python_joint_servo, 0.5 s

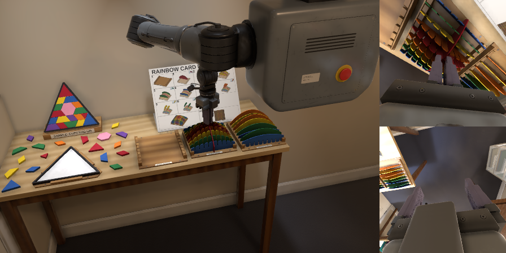R joints -26 136 17 101 -65 36 127, 465 -437 411, 0 0 -100, 0 -100 0, 94. L joints 90 34 -121 110 -61 -10 11, 400 175 108, 0 0 -100, 46 -89 0, 10. Torso joints 654. Base. Camera -777 506 840, 83 -18 -53, -23 -97 -4
right.servo_j([-0.449, 2.366, 0.303, 1.761, -1.131, 0.631, 2.213])
right.gripper.move(0.094)
left.servo_j([1.572, 0.599, -2.109, 1.924, -1.056, -0.178, 0.190])
left.gripper.move(0.010)
torso.move(0.654)
base.move(0.000, 0.000, 0.000)

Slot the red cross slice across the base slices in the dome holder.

right.servo_j([-0.446, 2.368, 0.302, 1.759, -1.134, 0.634, 2.211])
left.servo_j([1.489, 0.636, -1.989, 1.913, -1.143, -0.212, 1.073])
torso.move(0.652)
